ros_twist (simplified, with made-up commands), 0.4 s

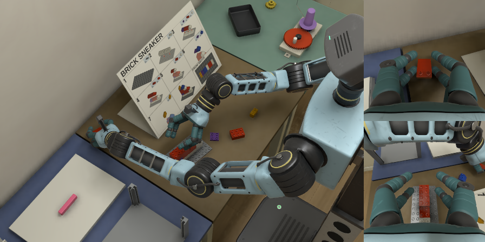R 458 195 137, 18 79 -58, 98 -21 0, 44, tips 19 -30 131, 19 30 131, -19 31 132, -19 -31 131. L 755 271 31, 78 -24 -57, -29 -96 1, 25, tips 19 20 131, 19 -21 131, -19 -23 132, -19 22 132. Base. Camera -39 832 1446, 34 -45 -83, -82 -58 -2

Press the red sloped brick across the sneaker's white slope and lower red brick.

right_twist: {linear: {x: 0.000, y: 0.000, z: 0.000}, angular: {x: 0.00, y: 0.00, z: 0.00}}
right_gripper: {position: 0.044}
right_thumb: {thumb_x: 0.000, thumb_y: 0.000, thumb_z: 0.000}
right_index: {index_x: 0.000, index_y: 0.000, index_z: 0.000}
right_middle: {middle_x: 0.000, middle_y: 0.000, middle_z: 0.000}
right_ring: {ring_x: 0.000, ring_y: 0.000, ring_z: 0.000}
left_twist: {linear: {x: 0.000, y: 0.000, z: 0.000}, angular: {x: 0.00, y: 0.00, z: 0.00}}
left_gripper: {position: 0.009}
left_thumb: {thumb_x: 0.000, thumb_y: -0.015, thumb_z: 0.000}
left_index: {index_x: 0.000, index_y: 0.017, index_z: 0.000}
left_middle: {middle_x: 0.000, middle_y: -0.005, middle_z: -0.001}
left_ring: {ring_x: 0.000, ring_y: 0.009, ring_z: 0.001}
cmd_vel: {linear: {x: 0.000, y: 0.000}, angular: {z: 0.000}}
